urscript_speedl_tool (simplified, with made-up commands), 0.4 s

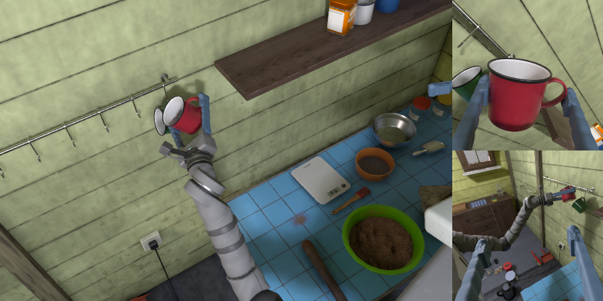R 398 627 608, -95 29 -9, -11 -3 99, 124. L -165 790 819, -21 -5 98, 74 -66 13, 114. Camera 2016, -6 76 65, 100 8 0

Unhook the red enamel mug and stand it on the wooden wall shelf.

right: speedl(in_tool([0.000, 0.000, 0.000, 0.00, 0.00, 0.00]), a=5)
right: rq_move(0)
left: speedl(in_tool([-0.099, 0.206, 0.066, -0.30, -0.17, 0.54]), a=5)
left: rq_move(40)
